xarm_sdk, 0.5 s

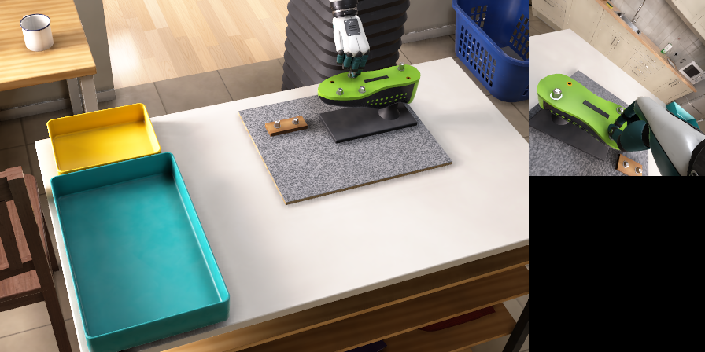R 535 -358 1010, 0 0 -100, 99 -17 0, 0, tips 25 50 119, 17 54 125, 7 45 63, -10 43 56, -22 42 51. Base. Camera 1706 -1241 2097, -62 34 -71, 45 89 4
arm.set_servo_cartesian([534.8, -357.7, 1010.1, -180.0, -0.1, 80.1])
arm.set_gripper_position(0)
arm.move_thumb(24.8, 50.0, 119.3)
arm.move_index(17.3, 53.8, 124.9)
arm.move_middle(6.8, 45.1, 62.9)
arm.move_ring(-10.0, 43.4, 55.8)
arm.move_little(-21.9, 41.9, 50.7)
base.move(0.0, 0.0, 0.0)

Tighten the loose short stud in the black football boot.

arm.set_servo_cartesian([530.8, -360.3, 1011.5, -180.0, -0.2, 80.8])
arm.set_gripper_position(152)
arm.move_thumb(12.2, 22.9, 124.5)
arm.move_index(14.5, 67.9, 125.5)
arm.move_middle(5.8, 44.0, 71.4)
arm.move_ring(-9.9, 40.4, 65.6)
arm.move_little(-20.9, 38.8, 59.1)
base.move(-0.2, 0.0, -0.1)
